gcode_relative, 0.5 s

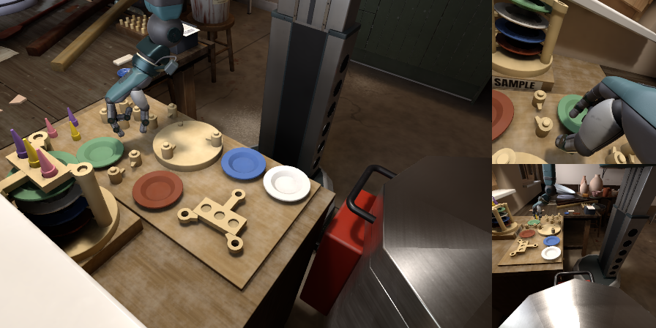R 575 -103 810, 15 23 -96, 83 -56 0, 20, tips 15 23 125, 15 71 126, 7 43 74. Camera 912 448 1294, -60 -40 -70, -60 80 5

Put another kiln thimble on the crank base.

G91 G1 X23.5 Y22.4 Z-45.0 A0.0 B0.0 C2.5 S19.9
